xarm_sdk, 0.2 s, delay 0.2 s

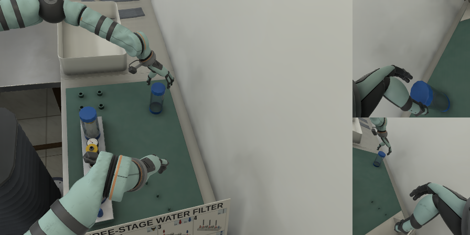R 537 -280 361, 0 0 -100, 89 46 0, 66, tips 13 0 105, 18 79 105, 3 78 105. L 680 163 179, 0 1 -100, -95 31 0, 67, tips 13 1 105, 17 -79 105, 4 -79 105. Base. Camera 462 -525 985, 25 53 -81, 96 -24 14
right.set_servo_cartesian([536.9, -280.5, 360.5, -180.0, -0.2, 117.1])
right.set_gripper_position(698)
right.move_thumb(12.5, -0.1, 104.5)
right.move_index(17.9, 79.0, 105.4)
right.move_middle(3.4, 78.4, 105.2)
left.set_servo_cartesian([680.0, 163.5, 178.6, 179.7, 0.2, -108.0])
left.set_gripper_position(705)
left.move_thumb(12.6, 0.6, 104.7)
left.move_index(17.4, -78.8, 105.4)
left.move_middle(3.8, -79.0, 105.5)
base.move(0.0, 0.0, 0.0)

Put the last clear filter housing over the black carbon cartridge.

right.set_servo_cartesian([536.3, -280.2, 360.8, -180.0, -0.2, 117.1])
right.set_gripper_position(701)
right.move_thumb(12.6, -0.9, 104.4)
right.move_index(17.9, 79.2, 105.3)
right.move_middle(3.3, 79.0, 105.2)
left.set_servo_cartesian([680.0, 163.7, 174.3, 179.8, 0.1, -107.8])
left.move_thumb(12.5, 0.4, 104.7)
left.move_index(16.7, -79.1, 105.4)
left.move_middle(3.8, -78.9, 105.5)
base.move(0.0, -0.1, 0.0)
